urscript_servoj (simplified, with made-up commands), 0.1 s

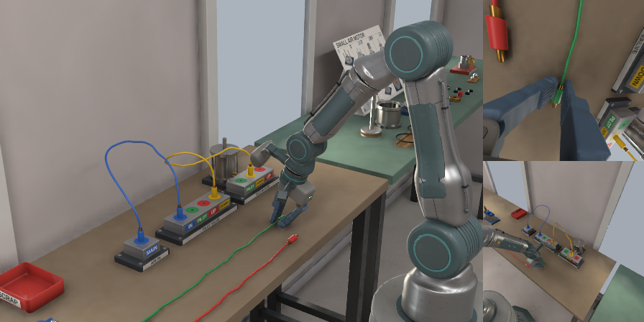R joints 29 10 132 -2 18 89, 430 -222 862, 30 -18 -94, 84 -41 35, 12. Torso joints 46. Camera 169 1268 1664, 21 -90 -39, -97 -23 0
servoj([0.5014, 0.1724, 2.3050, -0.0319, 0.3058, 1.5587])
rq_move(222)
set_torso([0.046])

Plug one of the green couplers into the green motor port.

servoj([0.4969, 0.1640, 2.3050, -0.0538, 0.3034, 1.5912])
rq_move(237)
